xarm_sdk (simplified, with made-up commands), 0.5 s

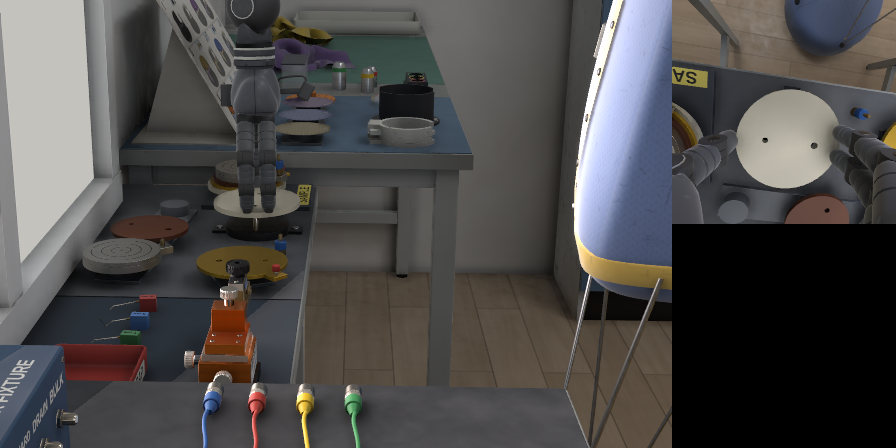R 628 -163 64, -4 9 -100, -26 96 10, 107, tips 0 -64 178, 15 65 179, -15 66 179. Camera 200 1361 512, 19 -93 -30, -98 -20 1
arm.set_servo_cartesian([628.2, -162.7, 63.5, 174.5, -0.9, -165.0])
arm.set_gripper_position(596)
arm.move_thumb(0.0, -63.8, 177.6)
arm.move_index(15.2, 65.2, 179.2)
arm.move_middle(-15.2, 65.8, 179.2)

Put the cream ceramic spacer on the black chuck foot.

arm.set_servo_cartesian([627.1, -162.0, 63.2, 173.8, -0.4, -163.4])
arm.set_gripper_position(512)
arm.move_thumb(0.0, -43.5, 177.3)
arm.move_index(15.2, 47.4, 179.0)
arm.move_middle(-15.2, 50.1, 179.7)
